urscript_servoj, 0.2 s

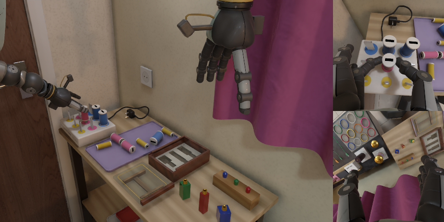R joints 120 22 -118 100 -69 25 76, 529 -109 452, 0 0 -100, 0 100 0, 126, tips 0 -75 145, 23 74 147, 0 74 147, -23 74 147. L joints -57 16 29 106 -9 -9 128, 233 555 116, 68 30 -67, 40 -91 0, 23, tips 0 22 144, 23 -77 145, 0 -18 146, -23 -78 145. Torso joints 925. Base. Camera 283 -573 673, 24 85 -47, 96 -27 0
servoj([2.1000, 0.3821, -2.0654, 1.7535, -1.2064, 0.4293, 1.3282]) # right
rq_move(0) # right
set_thumb([0.000, -0.075, 0.145]) # right
set_index([0.023, 0.074, 0.147]) # right
set_middle([0.000, 0.074, 0.147]) # right
set_ring([-0.023, 0.074, 0.147]) # right
servoj([-0.9890, 0.2852, 0.5062, 1.8415, -0.1504, -0.1613, 2.2330]) # left
rq_move(209) # left
set_thumb([0.000, 0.022, 0.144]) # left
set_index([0.023, -0.077, 0.145]) # left
set_middle([0.000, -0.018, 0.146]) # left
set_ring([-0.023, -0.078, 0.145]) # left
set_torso([0.925])
set_base([0.000, 0.000, 0.0000])

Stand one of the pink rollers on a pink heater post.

servoj([-0.9869, 0.3474, 0.5227, 1.8649, -0.2442, -0.2909, 2.3196]) # left
rq_move(239) # left
set_thumb([0.000, 0.001, 0.136]) # left
set_middle([0.000, 0.011, 0.131]) # left
set_base([0.000, 0.000, 0.0003])
